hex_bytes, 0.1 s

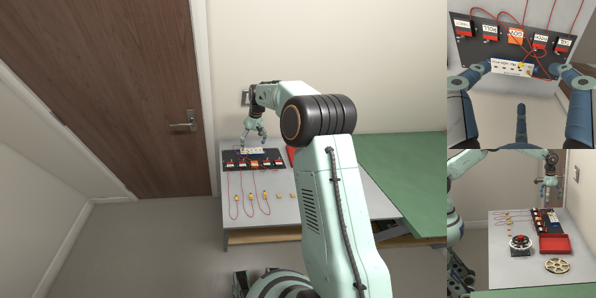R 143 543 570, 0 100 0, -95 0 31, 106, tips 0 -64 147, 51 29 147, -52 30 147. Base. Camera 688, 0 74 68, 100 0 0

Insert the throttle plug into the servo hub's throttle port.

8008008008008008005F48008277FF7D97E98008247EE800800800800
